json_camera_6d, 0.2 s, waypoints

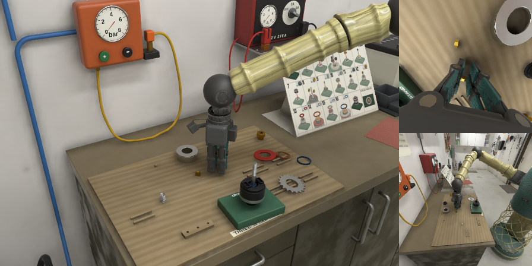R 51 92 1070, -1 86 50, 26 -48 83, 14. Camera 654, 1 -86 -51
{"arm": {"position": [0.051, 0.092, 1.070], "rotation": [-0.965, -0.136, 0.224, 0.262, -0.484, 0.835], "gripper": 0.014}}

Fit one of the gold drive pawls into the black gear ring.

{"arm": {"position": [0.053, 0.085, 1.060], "rotation": [-0.965, -0.136, 0.224, 0.262, -0.485, 0.834], "gripper": 0.000}}
